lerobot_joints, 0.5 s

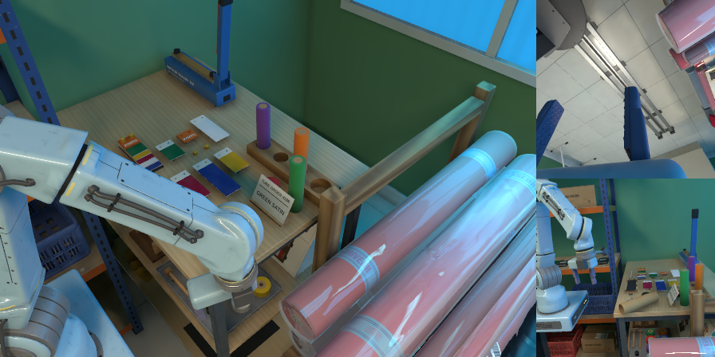R joints 39 6 -1 120 -9 60 51, 356 -231 240, 9 4 -100, 93 -37 7, 66. Torso joints 542. Base. Camera 126 -566 917, 47 54 -69, 75 -66 0
{"j1.pos": 39.2, "j2.pos": 6.4, "j3.pos": -1.5, "j4.pos": 120.0, "j5.pos": -9.4, "j6.pos": 59.9, "j7.pos": 50.8, "grip.pos": 92, "t1.pos": 541.9, "forward.pos": 0.0, "left.pos": 0.0, "turn_left.pos": 0.0}

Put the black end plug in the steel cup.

{"j1.pos": 36.4, "j2.pos": 8.5, "j3.pos": 1.1, "j4.pos": 118.4, "j5.pos": -18.7, "j6.pos": 64.8, "j7.pos": 38.4, "grip.pos": 92, "t1.pos": 541.9, "forward.pos": 0.0, "left.pos": -0.2, "turn_left.pos": 0.0}
